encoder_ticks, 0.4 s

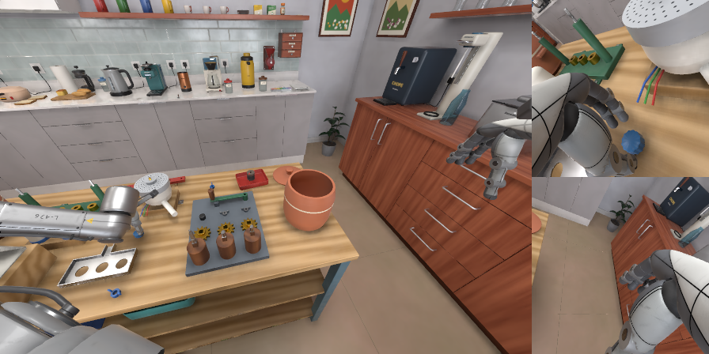R joints 66 76 -29 109 -103 94 -136, 567 -291 373, 0 0 -100, 100 0 0, 104, tips 9 -10 133, 25 112 135, 7 113 135, -11 113 131. L joints -3 103 -40 129 38 -73 138, 381 610 46, 0 0 -100, -17 -98 0, 45, tips 14 -20 134, 26 -81 136, 6 -82 135, -11 -44 71. Torso joints 678. Base. Head 18 38. Camera 136 27 609, 75 24 -62, 31 -95 0
2802,2918,1721,3289,875,3114,495,104,9,-10,133,25,112,135,7,113,135,-11,113,131,2009,3219,1591,3520,2479,1218,3618,45,14,-20,134,26,-81,136,6,-82,135,-11,-44,71,678,0,0,2048,2252,2481

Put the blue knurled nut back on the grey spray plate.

2802,2918,1721,3289,875,3114,495,104,9,-10,133,25,112,135,7,113,135,-11,113,131,2008,3172,1580,3494,2444,1205,3611,40,14,-23,134,26,-79,135,6,-78,135,-11,-44,71,678,0,0,2048,2252,2481
